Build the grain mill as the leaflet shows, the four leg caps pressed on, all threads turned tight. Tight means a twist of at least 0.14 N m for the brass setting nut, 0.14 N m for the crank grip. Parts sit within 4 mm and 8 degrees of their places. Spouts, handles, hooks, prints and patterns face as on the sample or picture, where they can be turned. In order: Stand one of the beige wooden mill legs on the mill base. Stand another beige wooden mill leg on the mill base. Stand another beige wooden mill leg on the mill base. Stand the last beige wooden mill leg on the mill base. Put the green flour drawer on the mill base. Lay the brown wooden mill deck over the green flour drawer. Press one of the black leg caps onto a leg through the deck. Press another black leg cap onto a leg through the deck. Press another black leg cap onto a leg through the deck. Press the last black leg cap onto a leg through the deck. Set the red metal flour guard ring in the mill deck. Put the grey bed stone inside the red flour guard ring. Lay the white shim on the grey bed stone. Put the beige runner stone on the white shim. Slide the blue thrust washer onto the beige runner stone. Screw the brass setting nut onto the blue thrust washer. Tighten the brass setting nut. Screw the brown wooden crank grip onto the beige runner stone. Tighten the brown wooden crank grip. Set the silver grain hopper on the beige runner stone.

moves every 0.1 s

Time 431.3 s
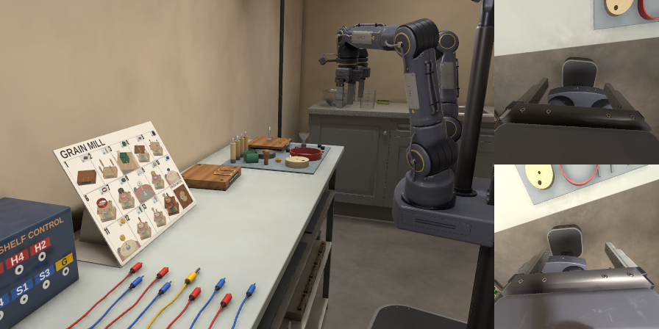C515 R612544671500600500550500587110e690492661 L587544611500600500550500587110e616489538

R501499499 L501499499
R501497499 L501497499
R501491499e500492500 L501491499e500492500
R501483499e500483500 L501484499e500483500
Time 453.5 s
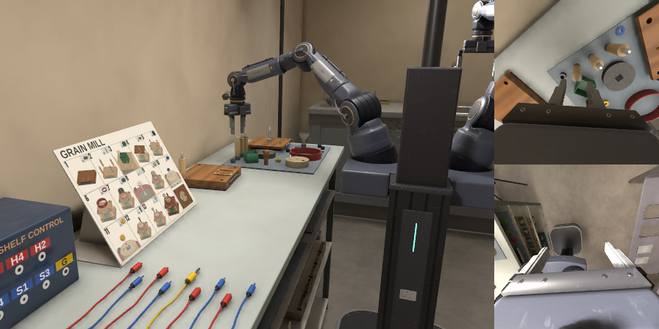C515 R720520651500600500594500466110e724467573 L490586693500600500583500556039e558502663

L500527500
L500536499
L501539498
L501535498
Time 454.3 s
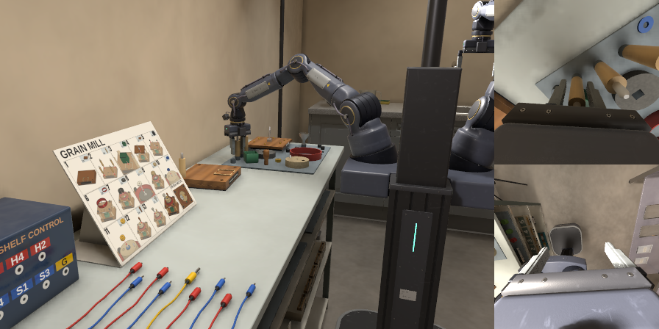C515 R720520651500600500594500466110e724467573 L490607693500600500583500556039e555513667

hold
L500498499500500500472
hold
hold
L501499499
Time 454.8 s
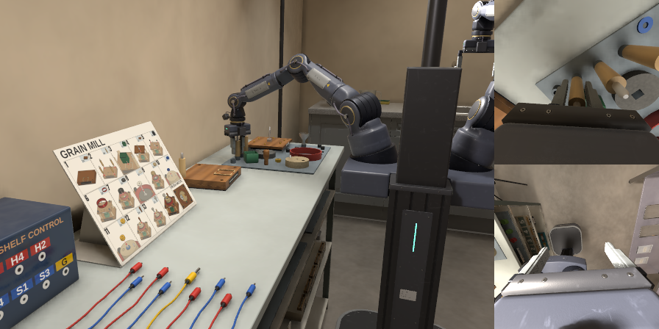C515 R720520651500600500594500466110e724467573 L490607693500600500583500556025e555513667

hold
hold
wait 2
L501492499
L501484499
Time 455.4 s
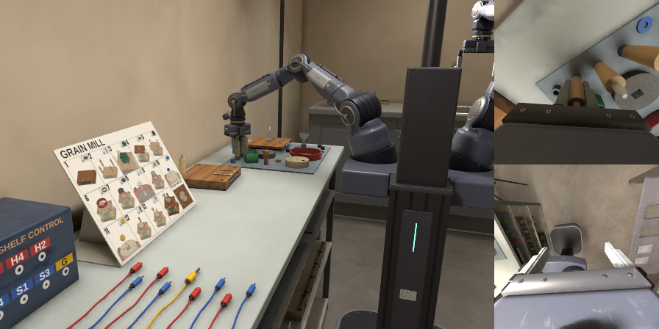C515 R720520651500600500594500466110e724468573 L490606693500600500583500556023e555512667

L500476498
L500473495
L498471485e505483493
L497475473
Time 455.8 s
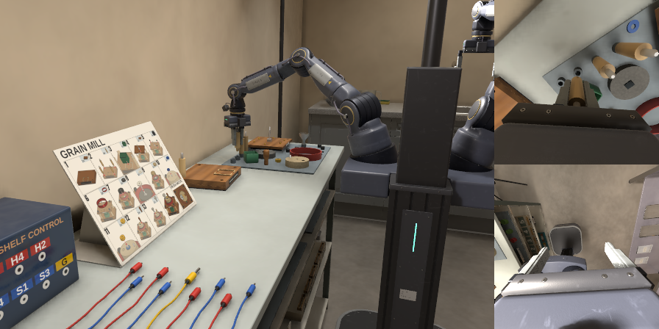C515 R720520651500600500594500466110e724467573 L490596690500600500583500556023e557506665

L496483460
L494490448
L494494442
L494495444
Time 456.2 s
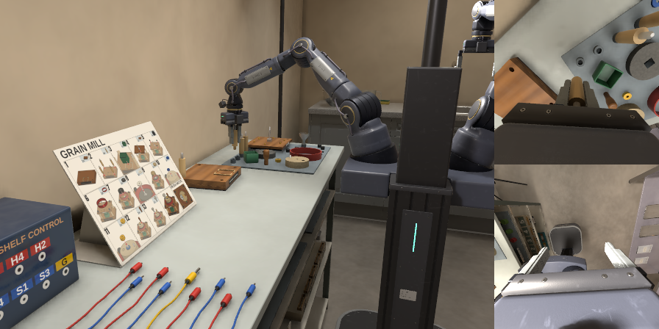C515 R720520651500600500594500466110e724467573 L487591670500600500583500556023e556497657

L494495444e494488482
L494495444e493490483
L494495443e491491482
L493495441e490493480
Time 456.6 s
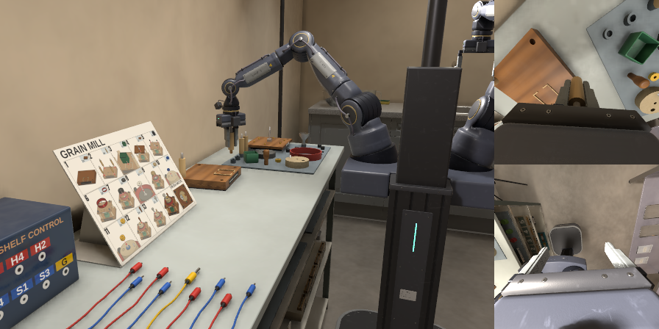C515 R720519651500600500594500466110e724467573 L484589646500600500583500556023e552492648

L494495444e489496481
L494495444e488497482
L494495444e487499482
L494495444e486502483
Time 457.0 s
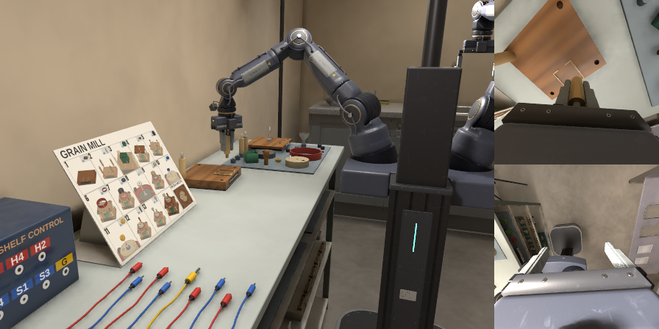C515 R720520651500600500594500466110e724467573 L482587622500600500583500556023e547491640

L494496445
L494498447
L496508458
L497517471
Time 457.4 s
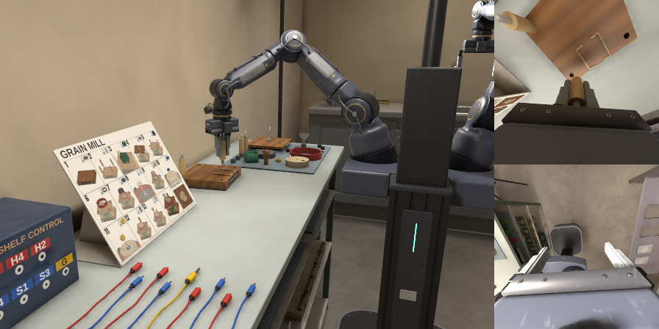C515 R720519651500600500594500466110e724467573 L479588601500600500583500556023e540493633

L499520486
L500516495
L501509499
L501503499
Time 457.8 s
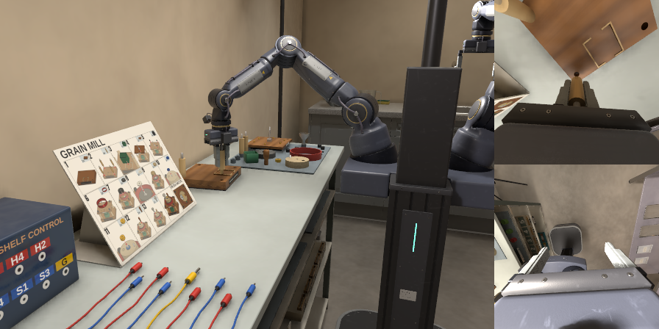C515 R720519651500600500594500466110e724467573 L479595597500600500583500556023e537497632

hold
L501499499
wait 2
L501503499
L500508500
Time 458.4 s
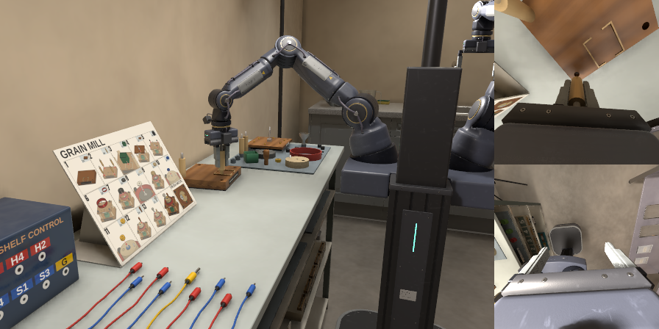C515 R720519651500600500594500466110e724467573 L479595597500600500583500556023e536498632

L500511500
L501511499
L501509499
L501507499
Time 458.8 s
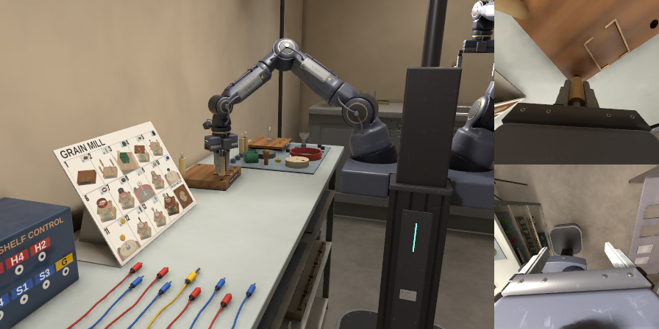C515 R720519651500600500594500466110e724467573 L479601597500600500583500556023e535500632

L501507499
L501508499
L501510500
L501512499
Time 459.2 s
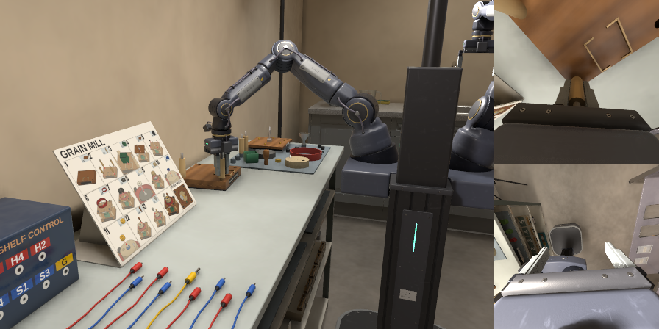C515 R720520651500600500594500466110e724467573 L479603597500600500583500556023e534501632

L501514499
L501515499
Le496509503
hold
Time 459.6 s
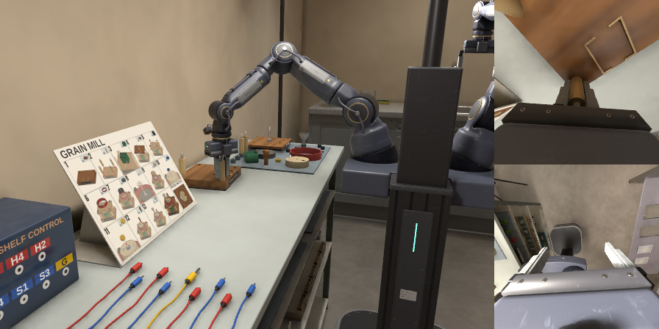C515 R721520651500600500594500466110e724467573 L479605597500600500583500556023e533503632

hold
hold
L501505499
L501501499500500500513
L501500499
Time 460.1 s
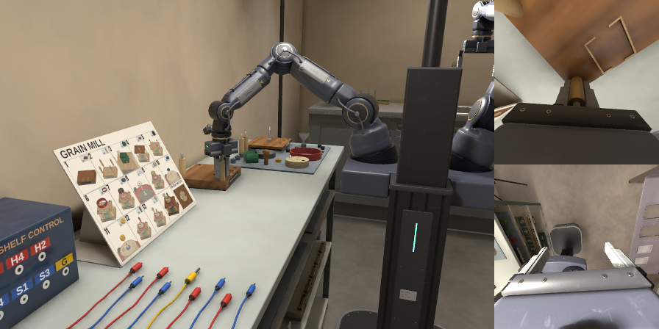C515 R720520651500600500594500466110e724468573 L479605597500600500583500556023e533503633

hold
hold
hold
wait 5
L500499500
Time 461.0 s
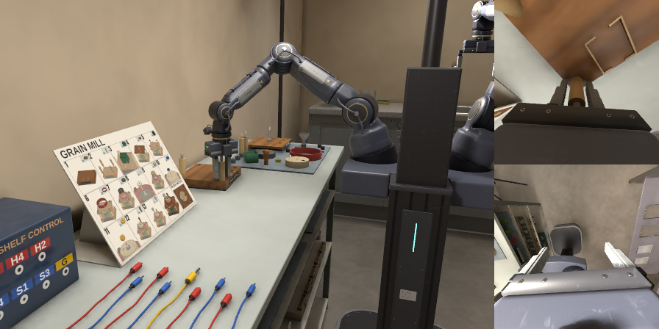C515 R720519651500600500594500466110e724468573 L479605597500600500583500556036e533503633

hold
L501499500
hold
hold
L501493499
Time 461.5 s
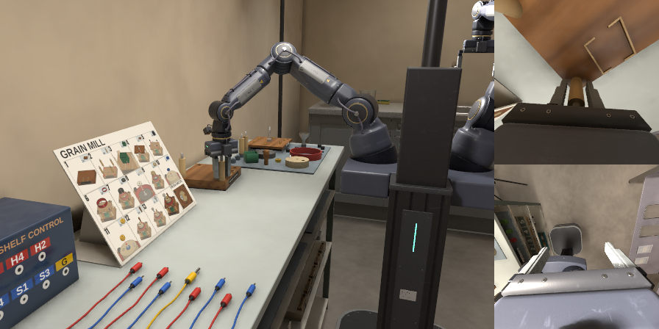C515 R720519651500600500594500466110e724468573 L479605597500600500583500556036e533503633

L501485499
L501474499
L500465500
L501461501
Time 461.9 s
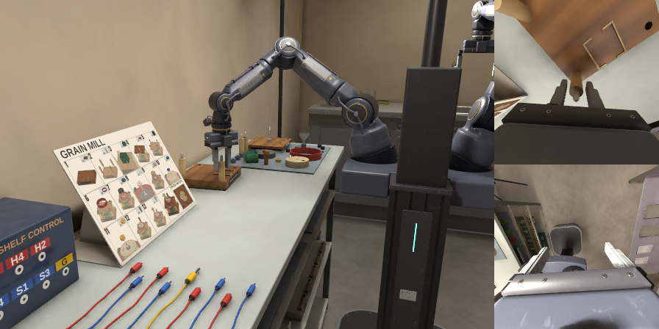C515 R720519651500600500594500466110e724468573 L478595597500600500583500556036e537497632

L502460504500500500503
L503467515
L505475528
L507486541500501499500e518489514
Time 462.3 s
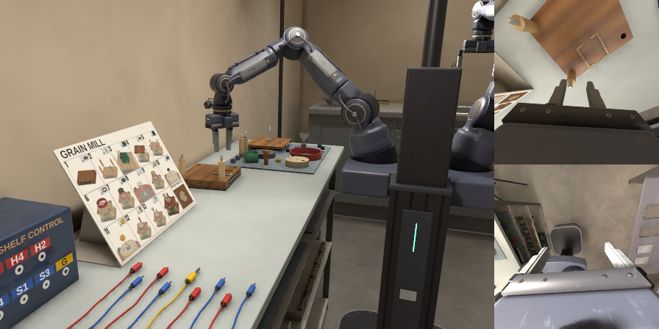C515 R720519651500600500594500466110e724468573 L479581604499600500583501556039e544489633

L508495549500502499500e517493516
L508499552500502500500e516494515
L509499553501502500500e516495514
L509499553501502500500
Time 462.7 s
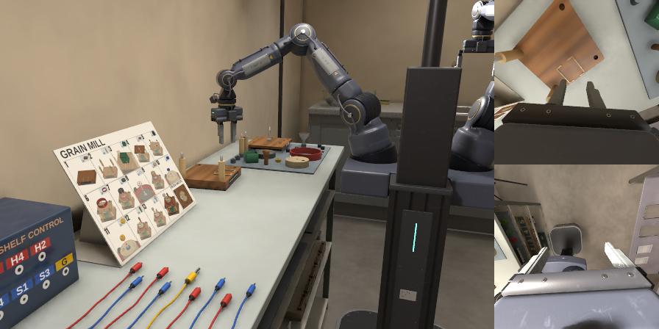C515 R720519651500600500594500466110e724467573 L482580623500600500584500554039e551486640

L509500553500502500500
L508500552500502500500
L508499552501502500500
L508499552501502500500
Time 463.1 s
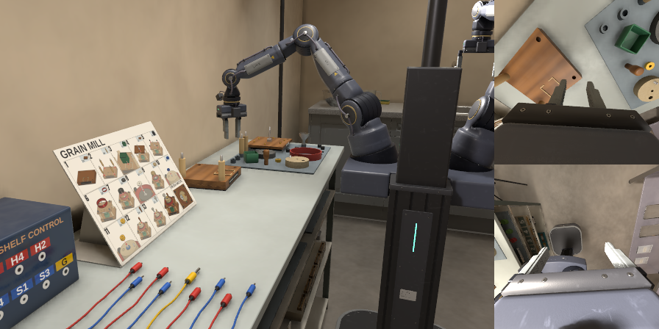C515 R720520651500600500594500466110e724467573 L486580650500600500586500551039e556487646

L508499551500502500500
L509499552500502500500e508511521
L509499553500502500500
L509499553501502500500
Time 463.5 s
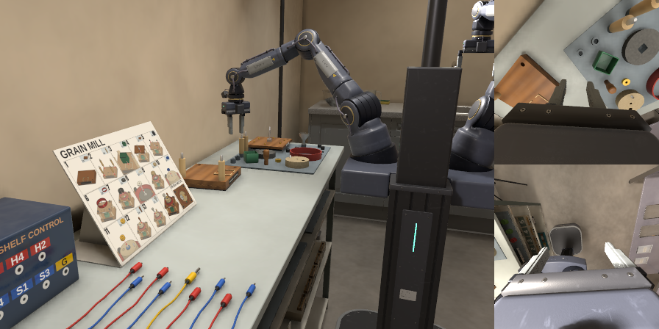C515 R720520651500600500594500466110e724467573 L489580672500600499587500549039e559491654

L508499552501502500500
L508499551501502500500
L508499551500502500500
L507500544500502500500
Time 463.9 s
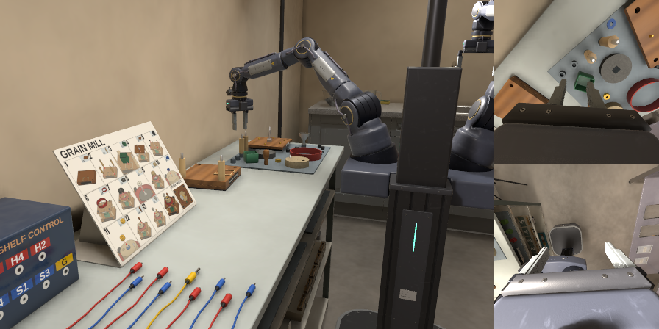C515 R720520651500600500594500466110e724467573 L493580695500600500589500546039e560499662

L506503534
L504507521501501500500
L502510509
hold
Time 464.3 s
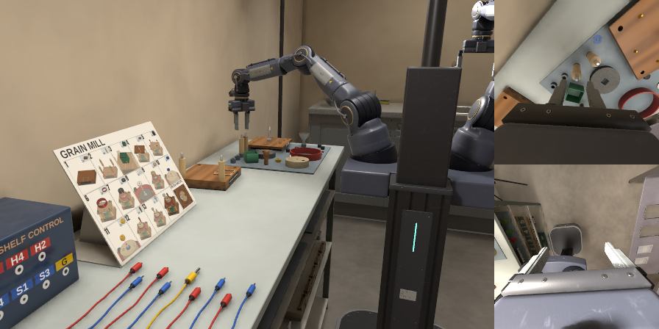C515 R720520651500600500594500466110e724467573 L494582706500600500590500544039e559505666

hold
L500499498
hold
hold
L501499499
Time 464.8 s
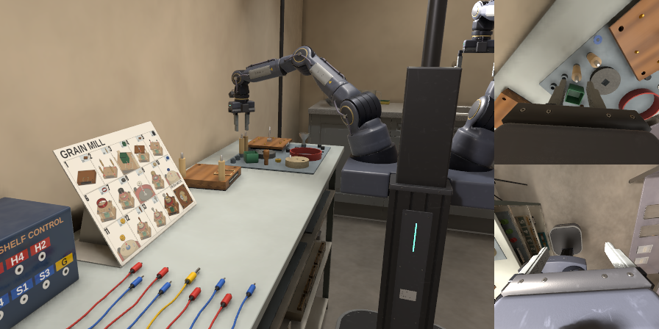C515 R720520651500600500594500466110e724467573 L494584706500600500590500544039e559506666

hold
hold
L501498498
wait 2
L501499499
L501500499
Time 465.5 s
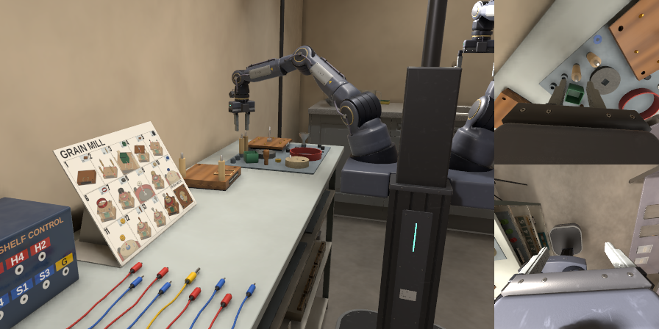C515 R720520651500600500594500466110e724467573 L494583706500600500590500544039e559505666

L501506499
L500514499
L500527499e499514508
L500536499
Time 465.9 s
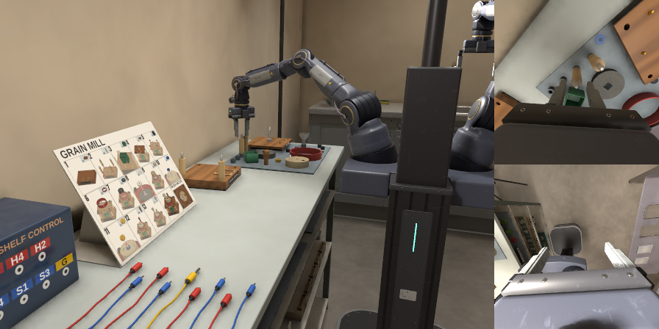C515 R720519651500600500594500466110e724467573 L494592706500600500590500544039e558508667

L501539499
L501535499
L501525499
L500516498
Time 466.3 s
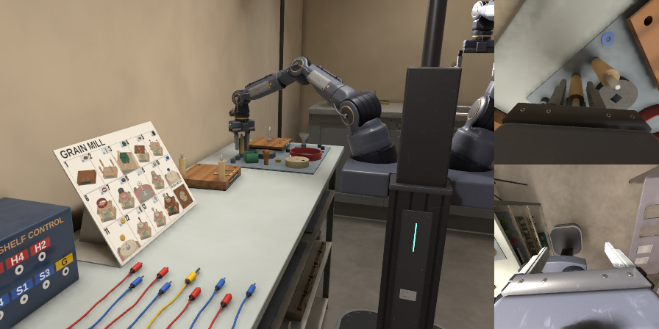C515 R720520651500600500594500466110e724467573 L494606706500600500590500544039e557516670

L500507498
L501501499
hold
L501498499500500500472
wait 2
